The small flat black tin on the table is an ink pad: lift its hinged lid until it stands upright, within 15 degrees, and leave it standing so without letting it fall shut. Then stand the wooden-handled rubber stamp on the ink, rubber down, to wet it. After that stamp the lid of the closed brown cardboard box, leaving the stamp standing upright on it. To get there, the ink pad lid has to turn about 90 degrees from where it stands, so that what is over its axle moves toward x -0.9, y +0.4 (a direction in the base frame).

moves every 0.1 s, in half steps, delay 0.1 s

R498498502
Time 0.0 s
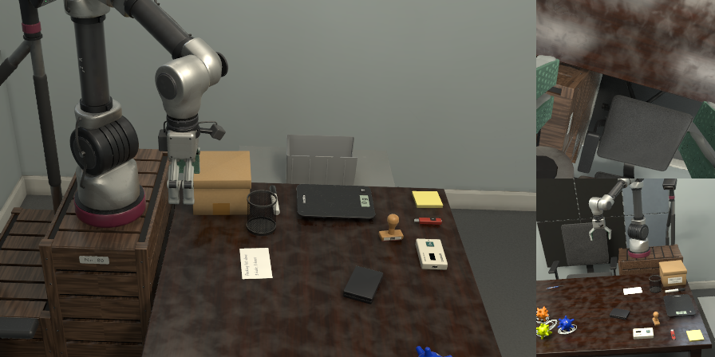C531 R460702584500600500497500400112

R509504506500506500500
R527514509500516500500
R552530515500528500500
R579546522500540500500
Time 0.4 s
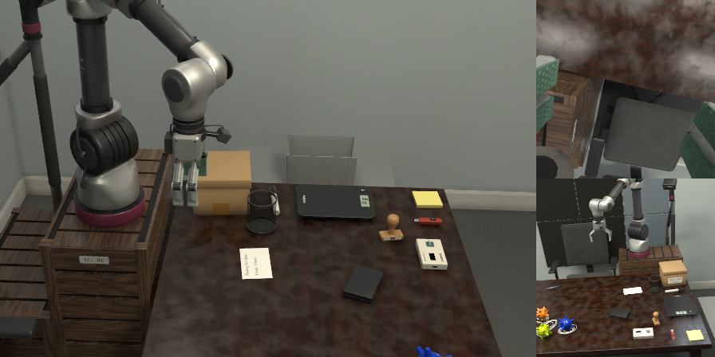C531 R465705585500600500489500401112

R599556528500548500500
R606562531498552498500
R608564532498554498500
R608564532500552498500
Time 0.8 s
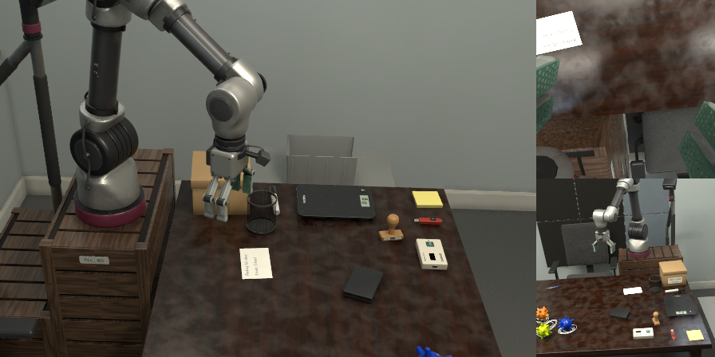C531 R487718591499600499454499411112

R610564532500552498500
R610564532501554496500
R610564530499554496500
R610564530498552498500
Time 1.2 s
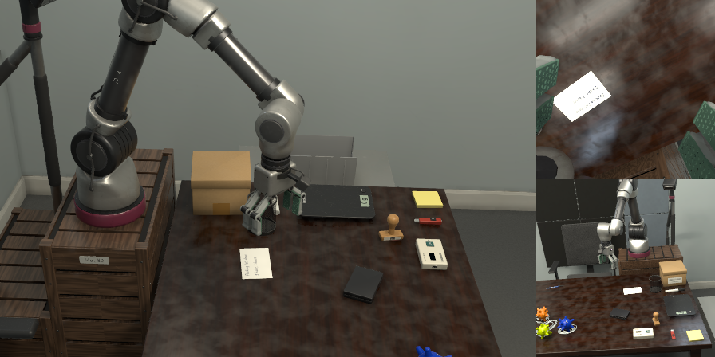C531 R511732597499600500423499436112

R610564532500552498500
R610566530501552496500
R608568530501552496500
R608570530500554498500
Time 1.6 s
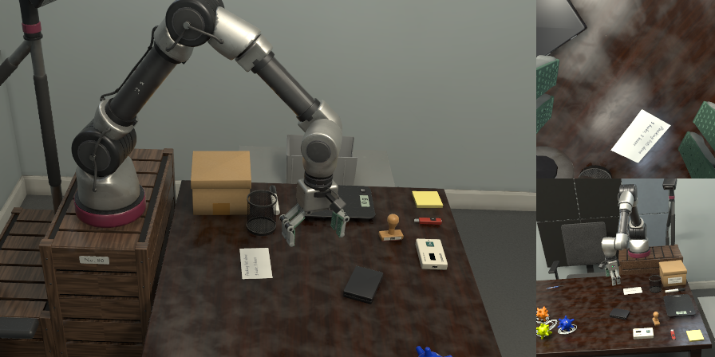C531 R535747604499600500404499470112

R605572529498554498500
R601576528498552498500
R587578524499552496500
R572576519501550496500
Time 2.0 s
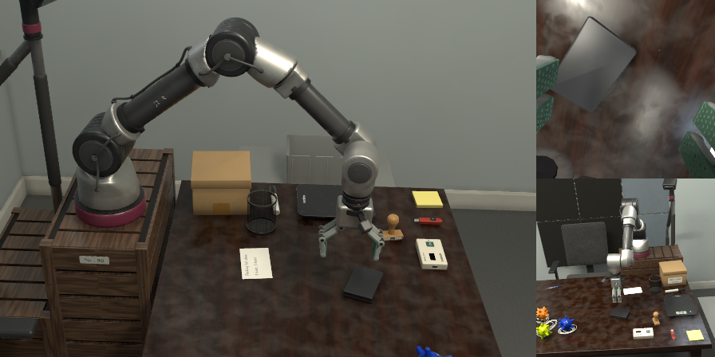C531 R557764610498600500401499510112

R552560515500542498500
R533540510500532498500
R517520505498518498500
R506506501
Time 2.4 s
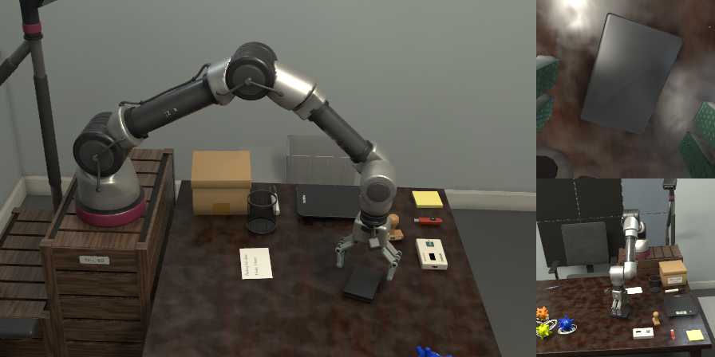C531 R568776612499600500407499538112

R500498500500500498500
hold
R498496500500500498490
R496504497
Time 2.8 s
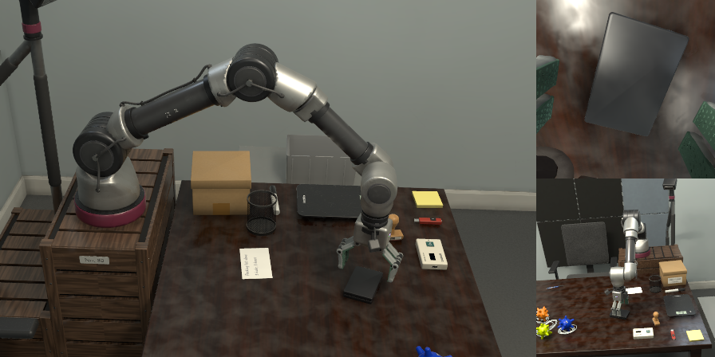C531 R568777612500600500408500539112

R493514493500500500480
R490520490
R490520490500502498500
R491512494
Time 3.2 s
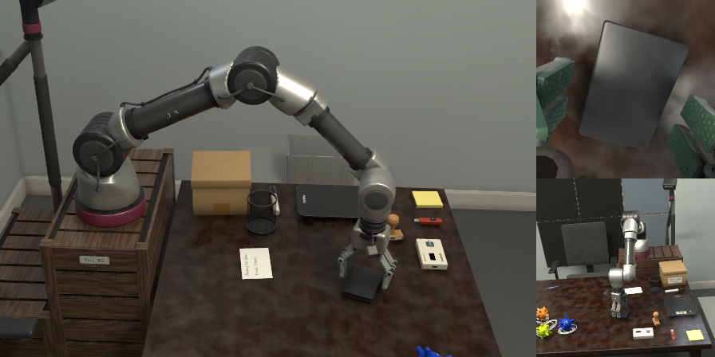C531 R567780610500600500408500539092

hold
hold
R500496502500500500478
hold
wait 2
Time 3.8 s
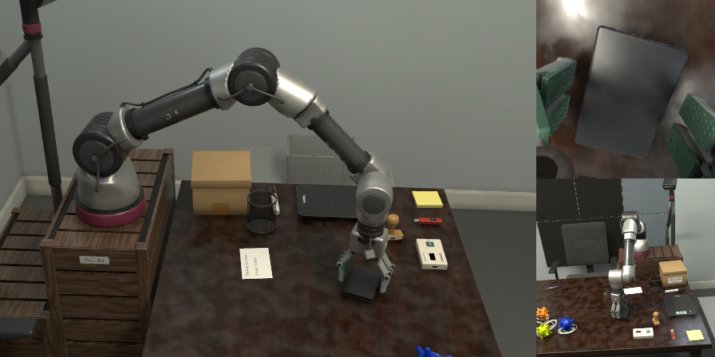C531 R566782610500600500408500540092

hold
hold
hold
hold
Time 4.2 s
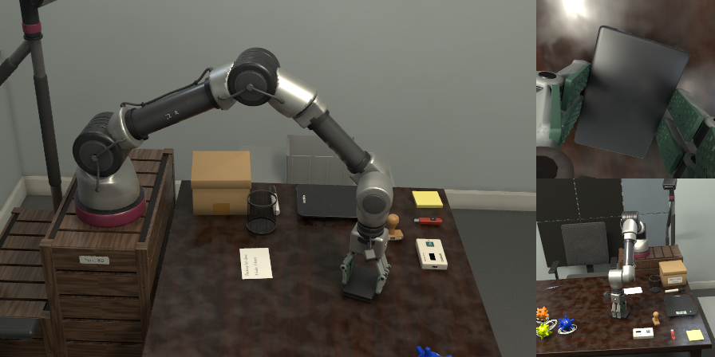C531 R566782610500600500408500540072

R498496500500500500497
hold
R498496502497494495500
R497492504494486487500
R493490503492480476500
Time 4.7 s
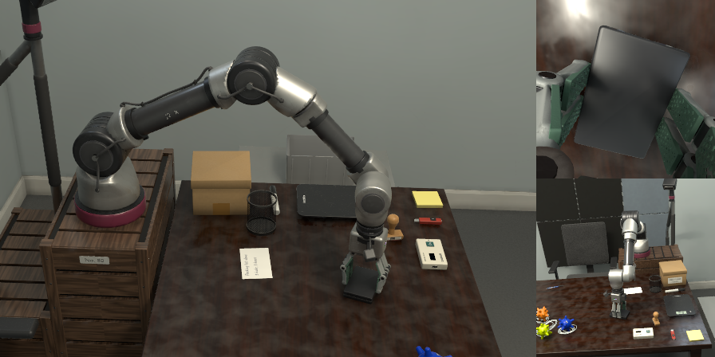C531 R566782610503600499407503537072

R491486503490474466500
R489484502489474457500
R487484504490478454500
R483484503490486452500
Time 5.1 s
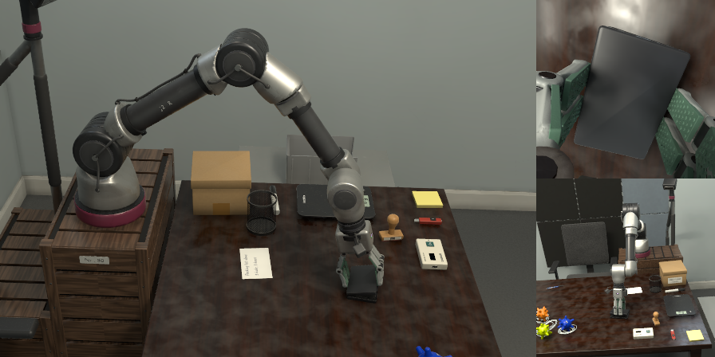C531 R565780610530595495407530519072

R484486501491496450500
R484486501493500450500
R483488503492500452500
R483490503494500456500
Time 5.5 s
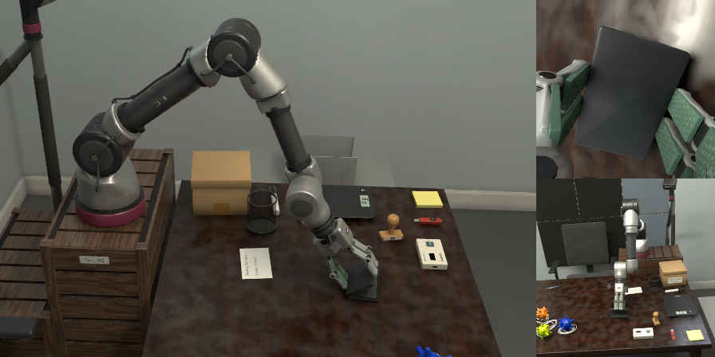C531 R562777610562578491423563512072

R483494503493500460500
R487494502495500469500
R491496503496500477505
R494498501499500486500
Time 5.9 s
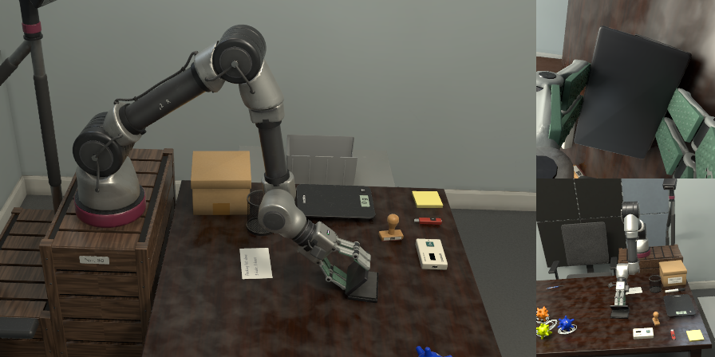C531 R559776611581558488443581509072

hold
R498496502
R500496502
hold
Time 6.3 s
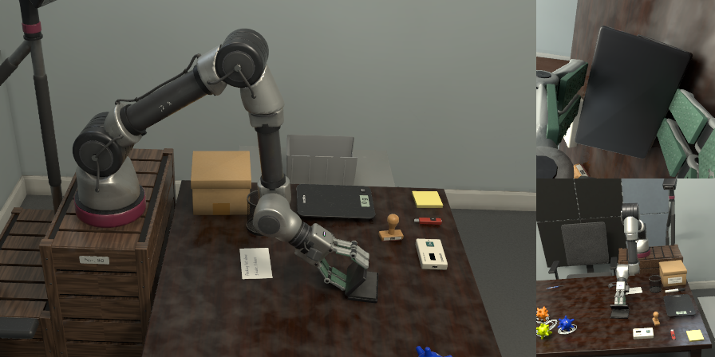C531 R559776611583554487446584509077

R498498502500500500503
R500496500501500508500
R504496501502500521503
R504494501504500533500
